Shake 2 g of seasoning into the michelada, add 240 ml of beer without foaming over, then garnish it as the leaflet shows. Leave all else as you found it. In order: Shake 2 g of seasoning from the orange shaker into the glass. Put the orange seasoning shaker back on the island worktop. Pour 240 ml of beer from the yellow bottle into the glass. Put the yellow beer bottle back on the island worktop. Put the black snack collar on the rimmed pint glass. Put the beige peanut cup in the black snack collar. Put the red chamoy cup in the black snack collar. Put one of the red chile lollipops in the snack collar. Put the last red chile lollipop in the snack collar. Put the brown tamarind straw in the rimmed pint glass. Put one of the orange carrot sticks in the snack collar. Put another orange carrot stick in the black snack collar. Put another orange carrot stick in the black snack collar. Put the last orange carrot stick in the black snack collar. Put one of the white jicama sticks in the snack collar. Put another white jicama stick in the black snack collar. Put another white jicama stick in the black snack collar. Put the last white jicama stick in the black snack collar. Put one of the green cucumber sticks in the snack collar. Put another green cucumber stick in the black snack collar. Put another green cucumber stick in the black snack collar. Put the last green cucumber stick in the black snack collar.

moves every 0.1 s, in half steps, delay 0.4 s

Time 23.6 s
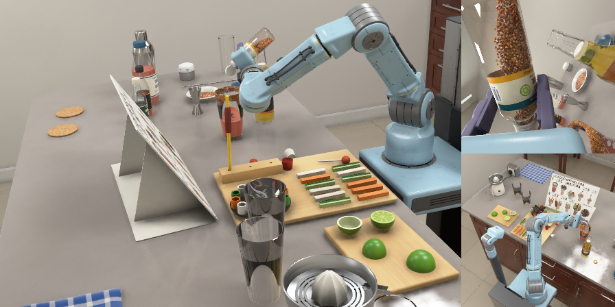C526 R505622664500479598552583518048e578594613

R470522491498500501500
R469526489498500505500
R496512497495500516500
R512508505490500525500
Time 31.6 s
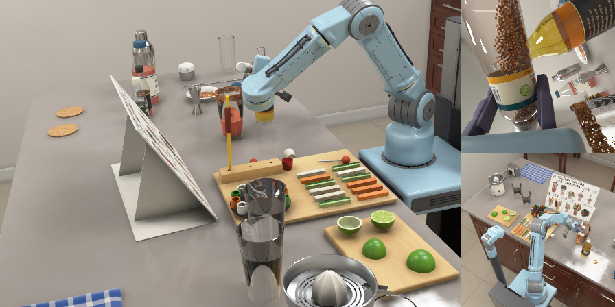C526 R511638666503513599466593488048e577587625

hold
hold
hold
R500500500
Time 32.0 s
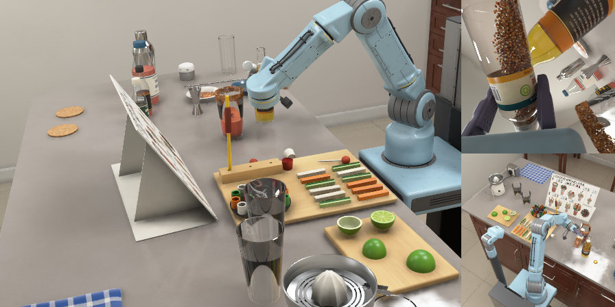C526 R513640666500519598453587483048e579585627

hold
hold
hold
R497496499503500492500
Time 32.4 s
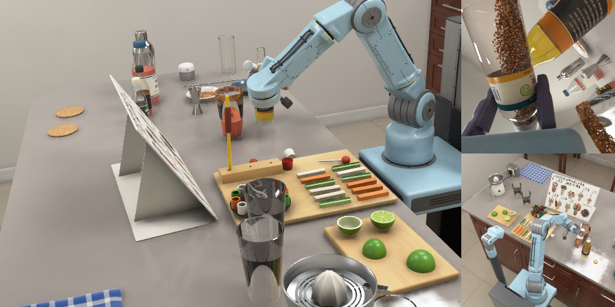C526 R513640666500519598453587483048e579585627

R495492498507500483500
R491488496510500475500
R488484495511500469500
R487482496512500467500
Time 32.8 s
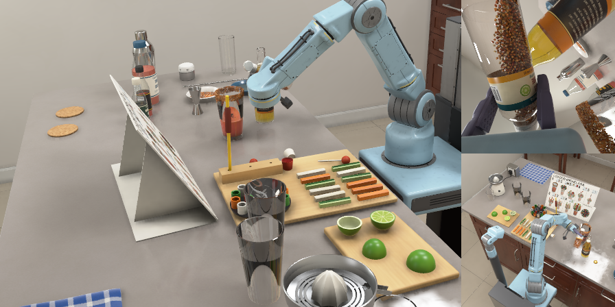C526 R513639666501518598455588484048e579585627

R487482496514500466500
R489480497514500466500
R488480495514500466500
R489480497513500464500
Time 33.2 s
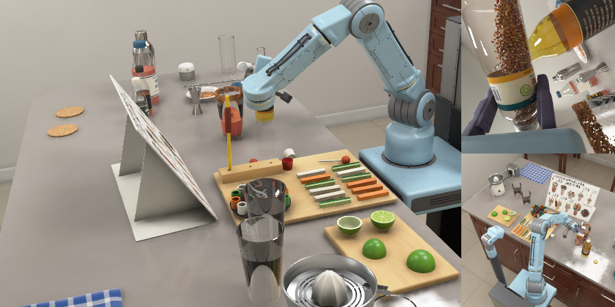C526 R510636665505509599478597492048e577588623

R489480497513500464500
R491480496514500466500
R491480496514500466500
R488480495512500467500
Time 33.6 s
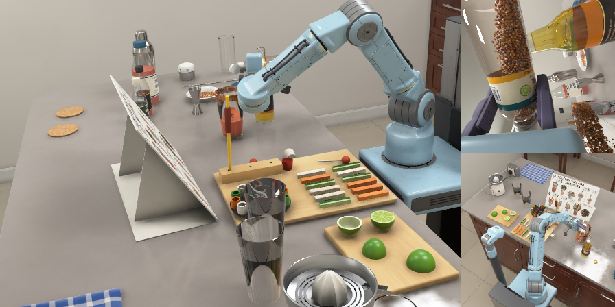C526 R508632665506500600502600500048e575592619

R487480496512500467500
R486484494514500466500
R486486494512500467500
R489490497510500475500
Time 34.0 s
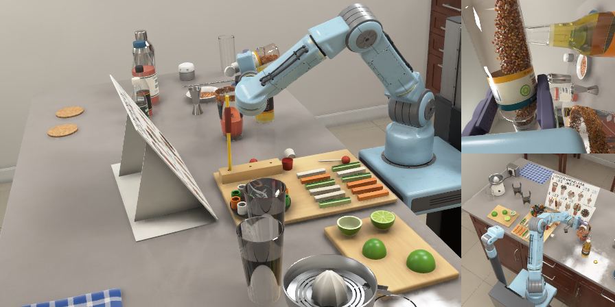C526 R505627663504488599530595510048e575594615

R496490500506498481500
R519480506e520478512
R536472513501500497500e532468519
R509494504
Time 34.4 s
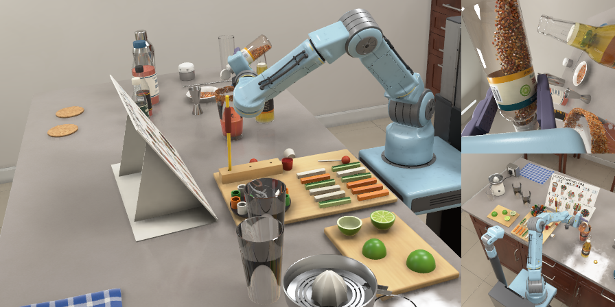C526 R503625663501481598549586516048e574597612

R475518490
R490508494
R525482510
R510492506
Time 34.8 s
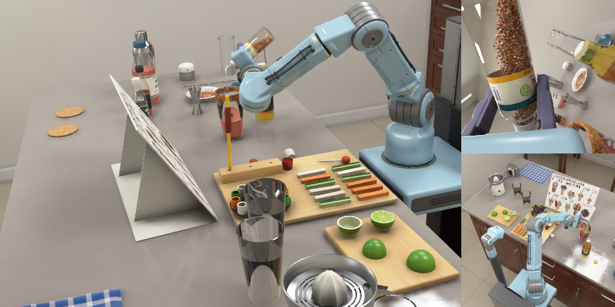C526 R506621664499480598552583518048e578593614

R475518490
R491508496
R527480509
R509492504
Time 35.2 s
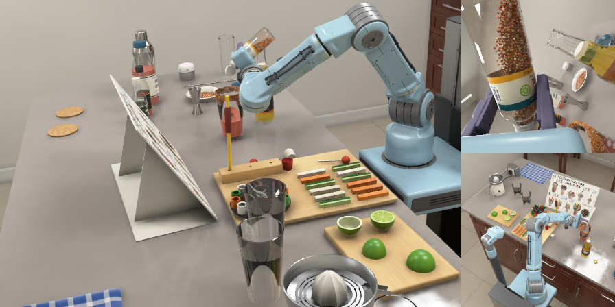C526 R505622664499480598552583518048e578593614

R469522489
R470526491499500507500
R497512499495500516500
R512508505490500525500
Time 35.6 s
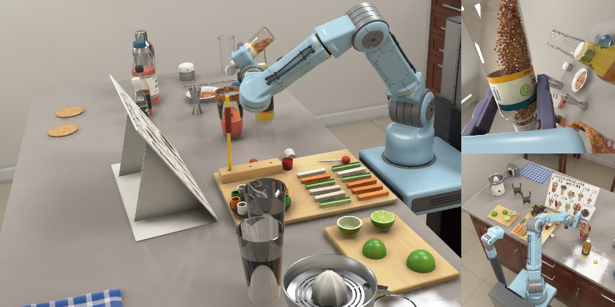C526 R505622663499480598552583518048e578593614

R513514504487500531500
R516516505486500534500
R517518507486500534500
R512520505489500535500e499486521
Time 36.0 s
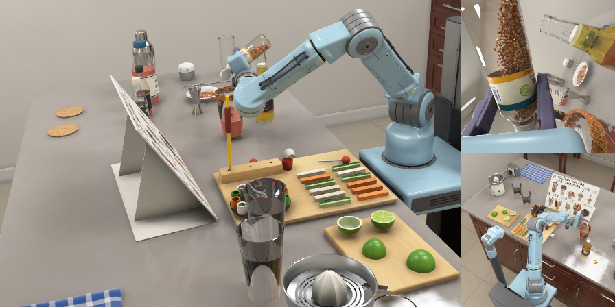C526 R503625663502483599543589515048e574596613

R509520504489500535500
R509518504486500534500
R509518504486500534500
R511520503486500534500
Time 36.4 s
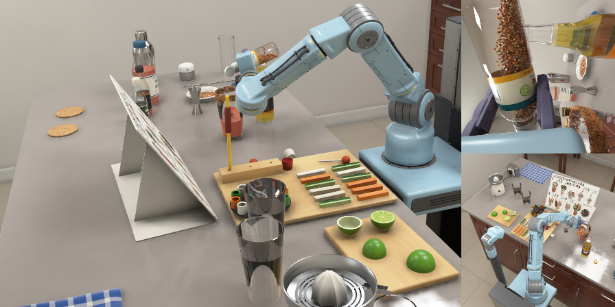C526 R507630664505494600515599506048e575593617

R511520503486500534500
R512518505488500533500
R512518505488500533500
R513518504486502534500
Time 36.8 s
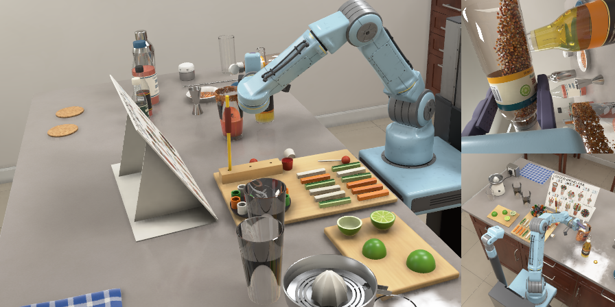C526 R509634665505503600491600497048e576590621

R513516504488502533500
R511512503490500525500
R505508502493500517500
R503504501496500509500
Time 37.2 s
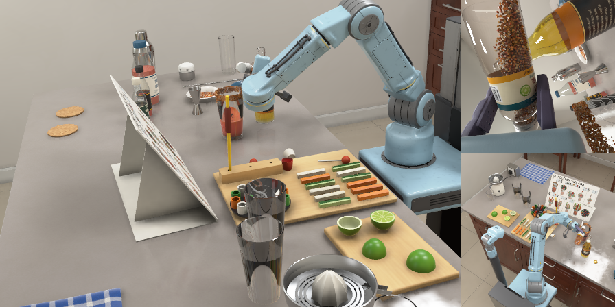C526 R511638666503514599466593488048e577587625

hold
hold
R500500500
hold
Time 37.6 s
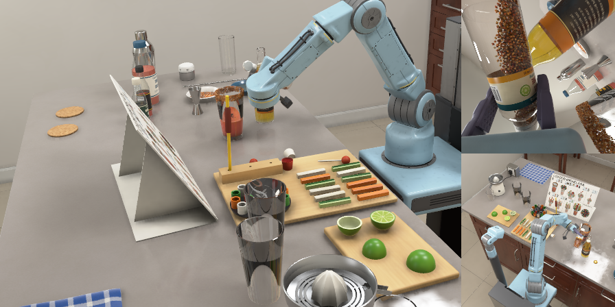C526 R513640666501519598453587484048e579585627

hold
hold
hold
hold
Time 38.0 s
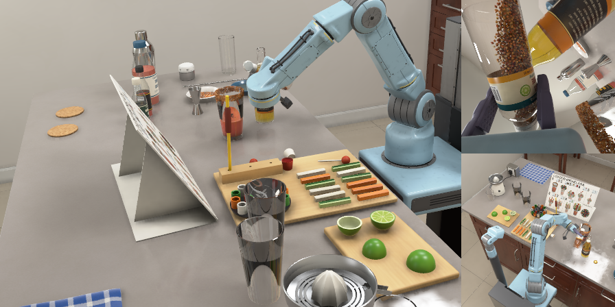C526 R513640666501519598453587484048e579585627

R497496499504500494500
R495492498505500484500
R491488496510500475500
R489484497511500469500
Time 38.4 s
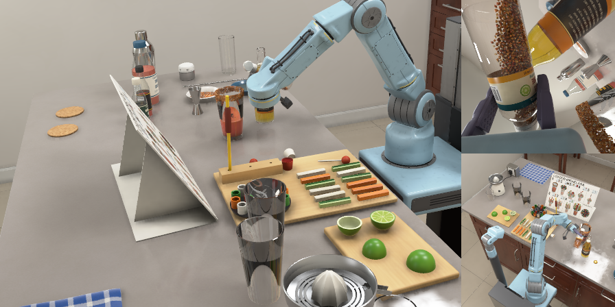C526 R513640666501519598453587484048e579585627

R487482496514500466500
R488482495514500466500
R488480495514500466500
R488480495513500464500
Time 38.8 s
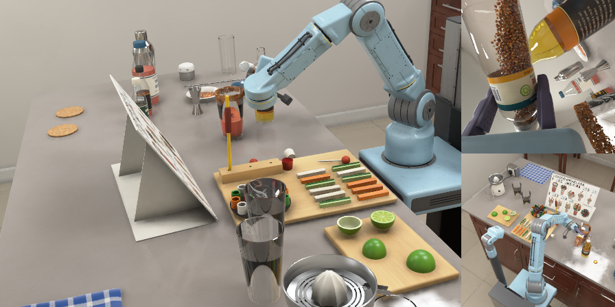C526 R511637665504512599471595490048e577588624

R487480497513500464500
R489480497512500467500
R491480496512500467500
R491480496514498466500
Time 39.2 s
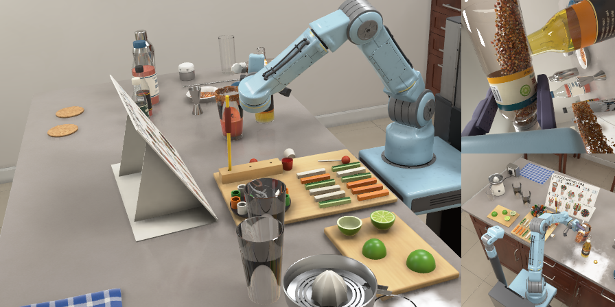C526 R508633665506502600495600498048e575591620

R489480497514498466500
R488480495512500467500
R486484494512500467500e494510492
R484488495512500467500
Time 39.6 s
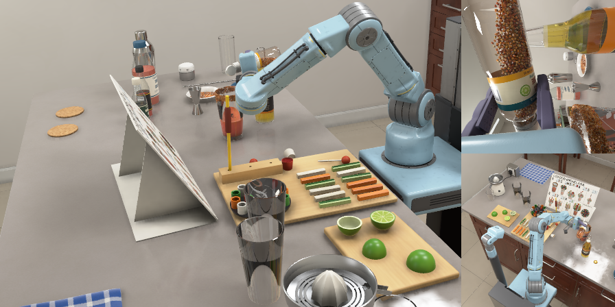C526 R506628664504491599524597508048e575594616

R487490497510500475500
R496490497507500483500
R519480506504500491500
R536472513
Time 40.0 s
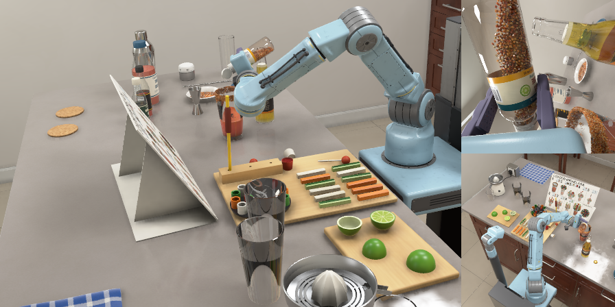C526 R503625663501482598547587516048e574596614

R509492504
R475518490
R490508494
R527482509
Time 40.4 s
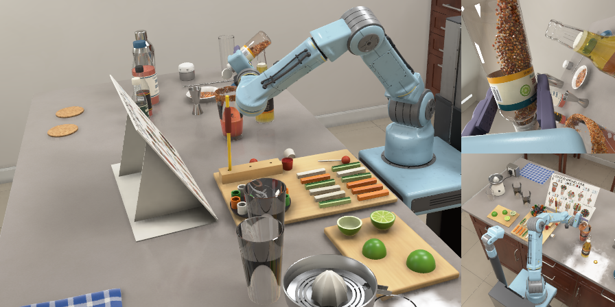C526 R506621664500479598552584518048e578593614

R510492506
R473520491
R488508495
R527480509
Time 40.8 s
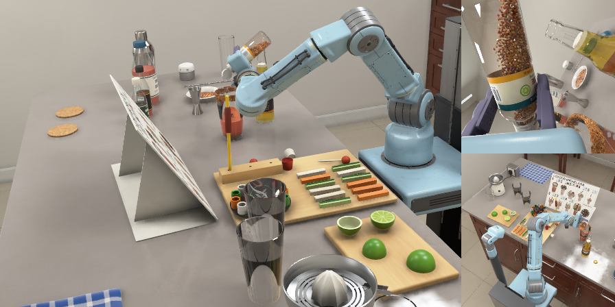C526 R507621664500480598551584518048e578593614

R510492506
R475520490
R488508495
R527480509
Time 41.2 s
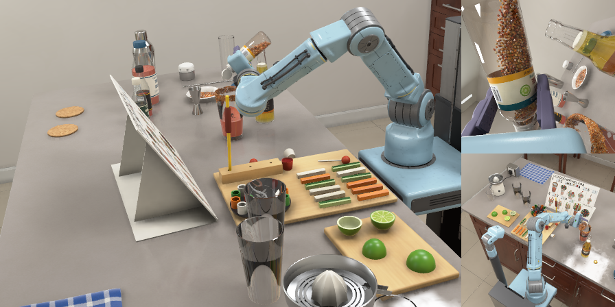C526 R506621664500479598551584518048e578593614

R510492506
R470522491
R469526489498500505500
R496512497494500514500e489500510
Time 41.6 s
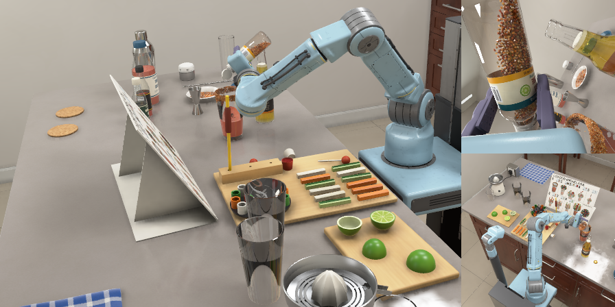C526 R506621664500479598551584518048e578593613

R512508505490500525500e500488518
R514514506489500531500
R516516505488500533500
R514516506486500534500
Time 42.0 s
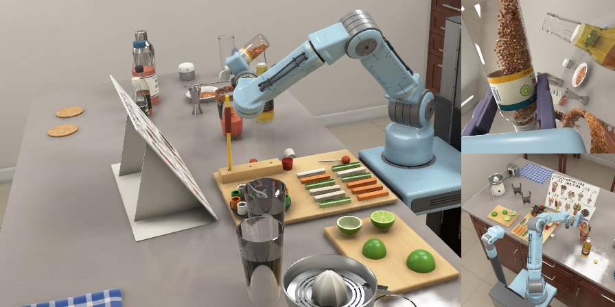C526 R503625663501481598547587516048e574596613

R512518505486500534500
R511520503488500533500
R509520504489500535500
R509520504487500536500
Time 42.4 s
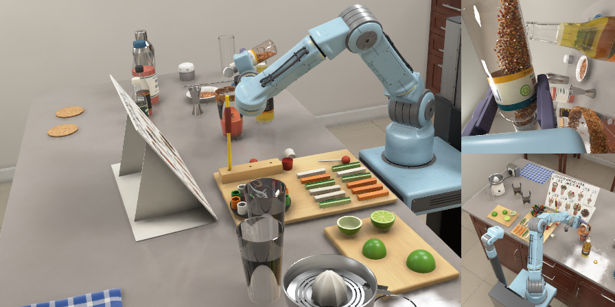C526 R506629664504492600521598507048e575594616

R511518503486500534500
R512518505486500534500
R512520505486500534500
R513518504488500533500
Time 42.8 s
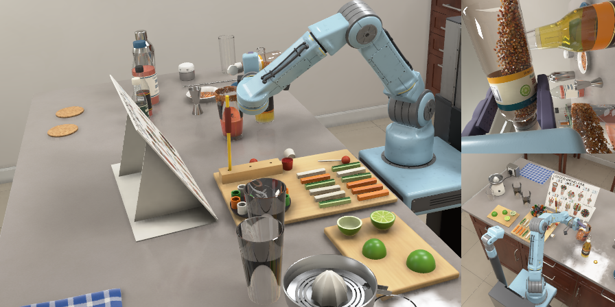C526 R508633665505501600498600500048e575591620

R513518504488500533500
R511516503487500531500
R509512504490502525500
R505508502493500517500
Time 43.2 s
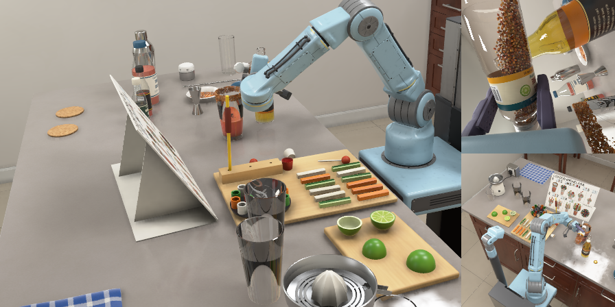C526 R511637665503512599469594489048e577588624

R503504501496500509500
R503500501
hold
hold
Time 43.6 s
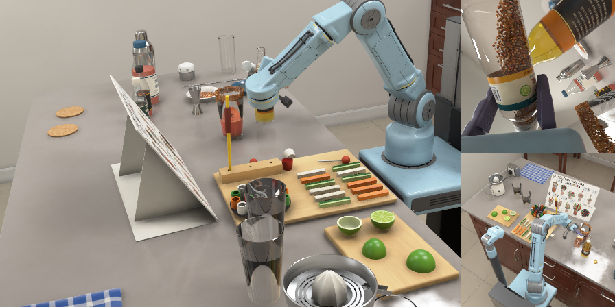C526 R513640666501518598454587484048e579586627

hold
hold
hold
hold
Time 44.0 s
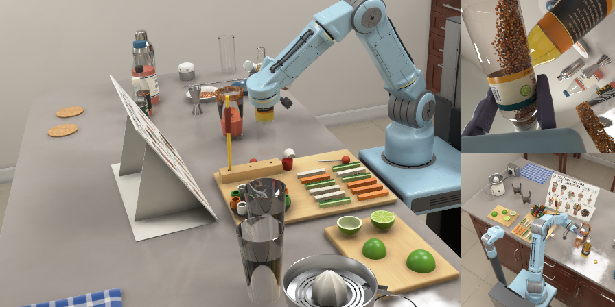C526 R513640666501519598453587483048e579585627

hold
R497496499503500492500
R495492498507500483500
R491488496510500475500
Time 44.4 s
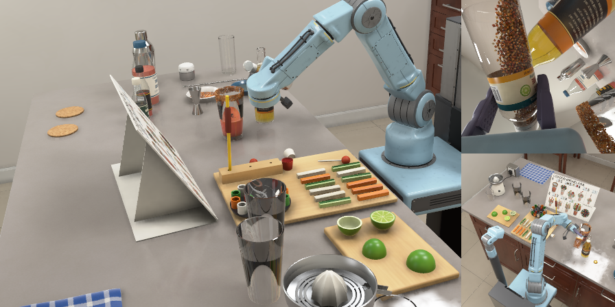C526 R513640666501519598453587484048e579585627

R488484495511500469500
R487482496512500467500
R487482496514500466500
R488480495514498466500
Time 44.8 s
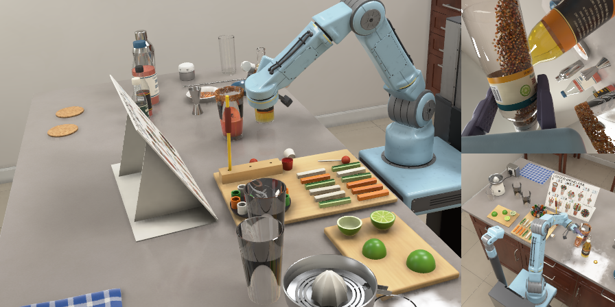C526 R512638666503514599466593488048e578587626

R488480495513500464500
R489480497514500466500
R489480497514500466500
R491480496514500466500
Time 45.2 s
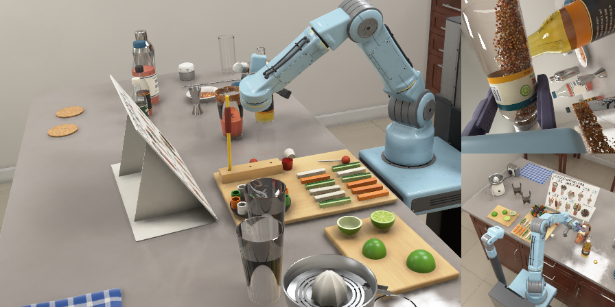C526 R509634665505504600491600497048e576590621

R491480496513500464500e497506490
R489480497513500464500
R487480496512500467500
R486484494512500467500
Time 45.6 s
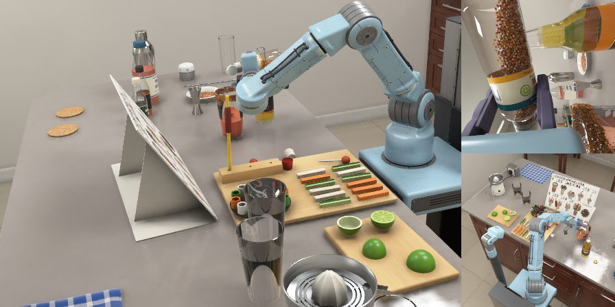C526 R507630664505494600514599505048e575593617

R486486494512500467500
R489490497510500475500
R495490498507500483500
R519480506504498491500
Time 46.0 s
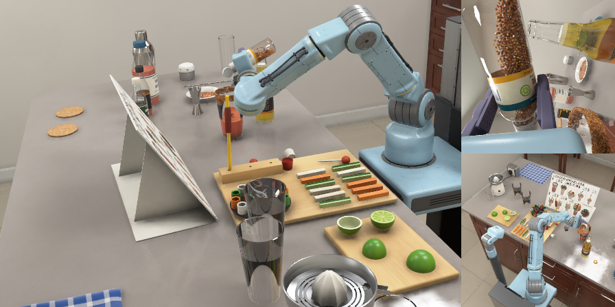C526 R504626663502483599543589514048e574595614

R535474511
R509494504
R473518491
R491506496
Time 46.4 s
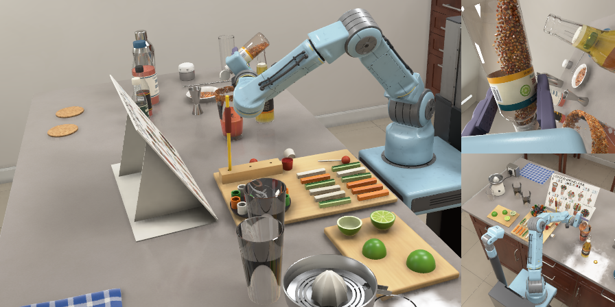C526 R504623663499479598552583518048e576595613

R527482509
R510492506498500501500
R473518491
R491508496
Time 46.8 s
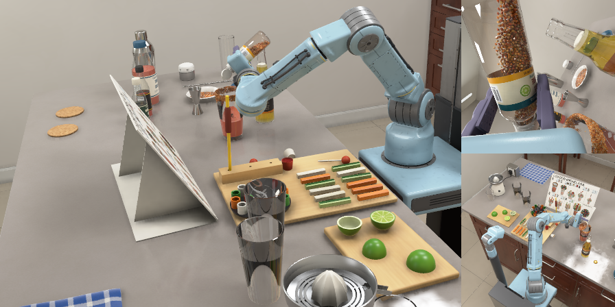C526 R504623663499479598553583519048e576595613

R527482509
R509492504
R473518491
R491508496
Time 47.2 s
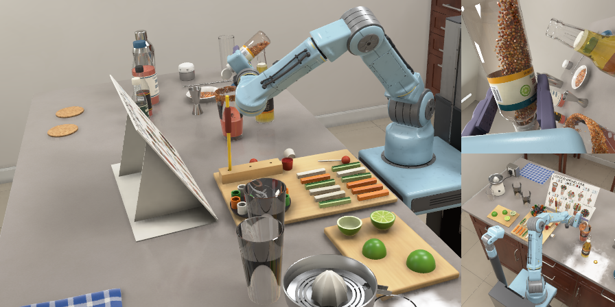C526 R504623663500479598553583518048e576595613

R527482509
R509492504e505490511
R469522489
R470526491498500505500
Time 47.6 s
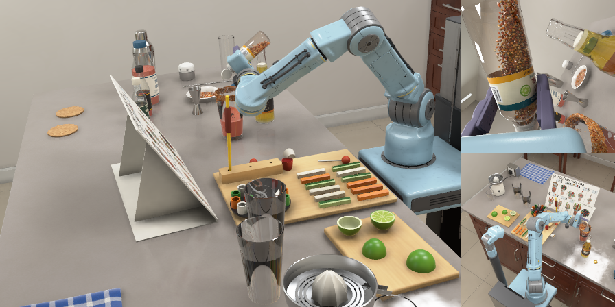C526 R504623663500479598553583518048e576595613

R497512499495500516500
R512508505490500525500
R513514504489500531500
R517516507486500534500
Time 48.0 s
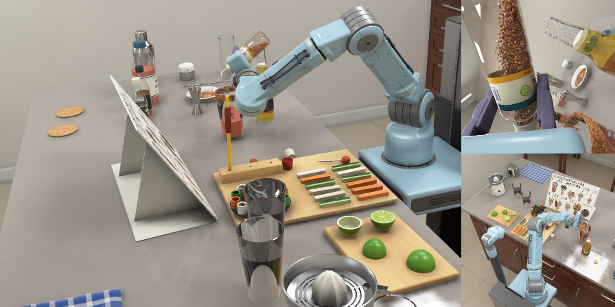C526 R502625662500480598551584518048e574596613

R517516507487500536500
R512518505487500536500
R508520503486500534500
R508520503488500533500
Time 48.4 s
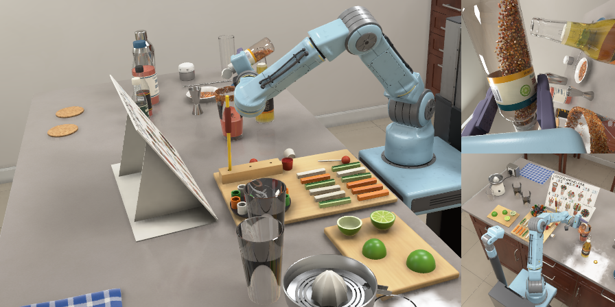C526 R506628664504489599528596509048e575594615

R509520504488500533500
R511520503486500534500
R513518504486500534500
R513518504486500534500
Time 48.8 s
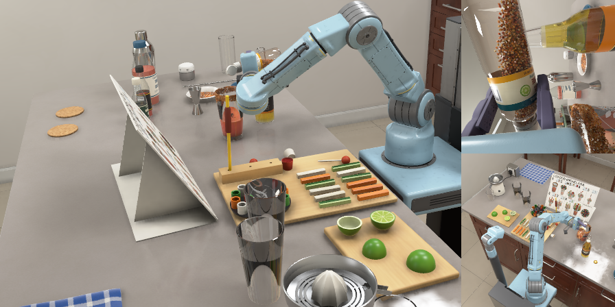C526 R508632664505499600502600501048e575592619

R512518505488500533500
R512518505488502533500
R512516505488502533500
R511512503489500526500
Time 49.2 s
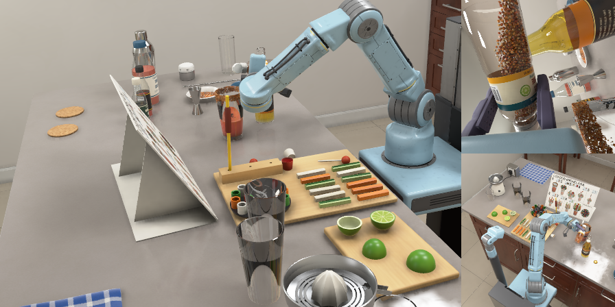C526 R510636665504510599475597491048e577589623

R505508502493500517500
R503506501497500508500
R500502500499500503500
hold
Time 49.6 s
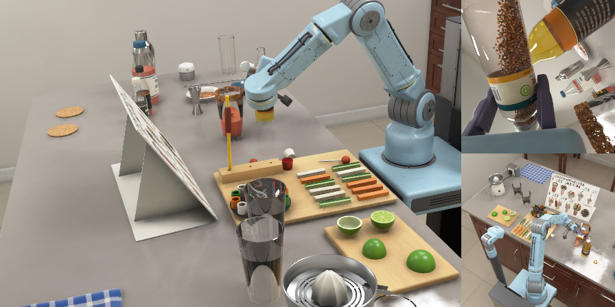C526 R513639666501518598455588484048e579586627

R500498500
hold
hold
hold
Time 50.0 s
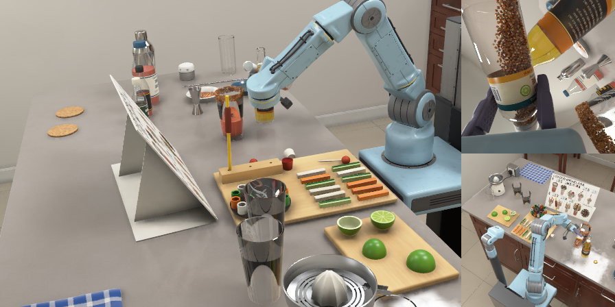C526 R513640666501519598453587484048e579585627

R501500502
hold
hold
hold
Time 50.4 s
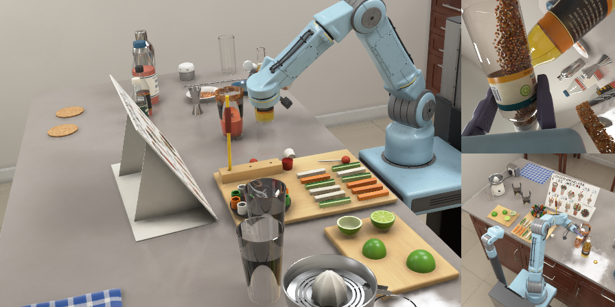C526 R513640666501519598453587484048e579585627

hold
hold
hold
hold
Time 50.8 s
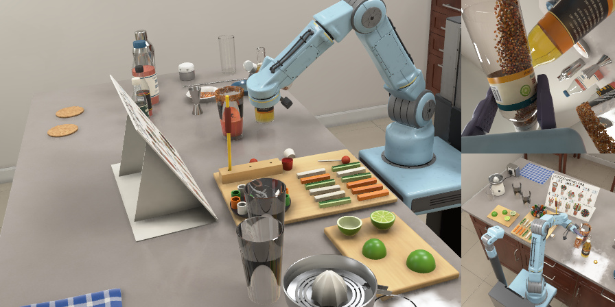C526 R513640666501519598453587484048e579585627

R497496499503500492500
R495492498505500484500
R491488496510500475500e489510492
R488484495511500469500
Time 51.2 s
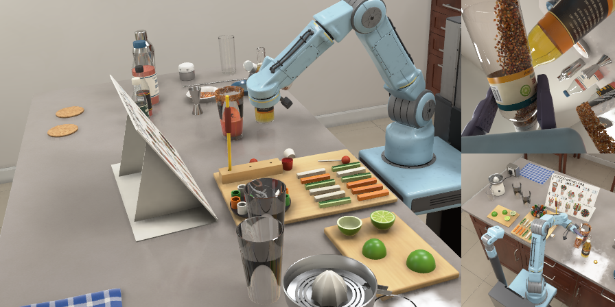C526 R513640666501519598453587484048e579585627

R487482496512500467500
R488482495514500466500
R488480495514498466500
R487480496514498466500
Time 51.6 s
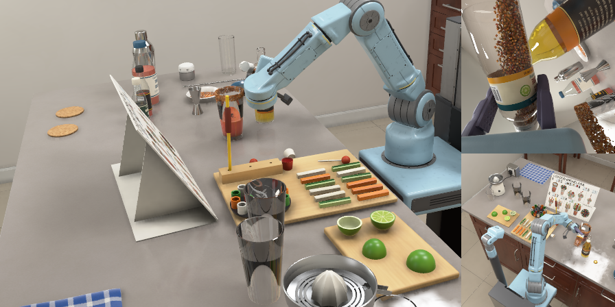C526 R511637666504512599472595490048e577587625

R489480497512500467500
R491480496512500467500
R492480497514500466500
R492480497514500466500
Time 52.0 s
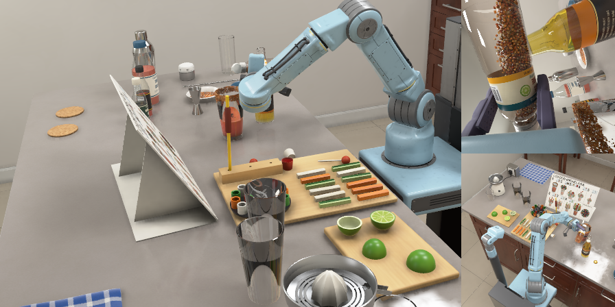C526 R508633665505503600494600498048e575591621

R488482495514500466500
R486482494512500467500
R484482495512500467500
R486484494512500467500
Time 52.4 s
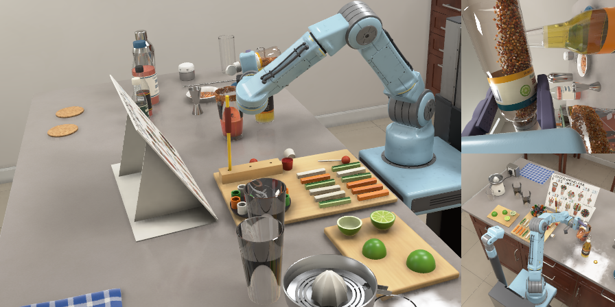C526 R506629664505492600520598507048e575593617

R488490495510500475500
R497490499507500483500
R520480508
R536474513
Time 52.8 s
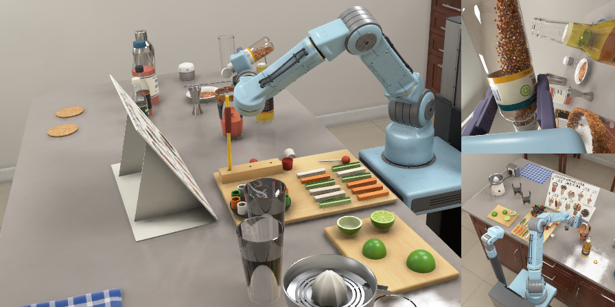C526 R503625663501482598546587516048e574596614

R509494504
R473518491
R490508494
R527482509e522476516
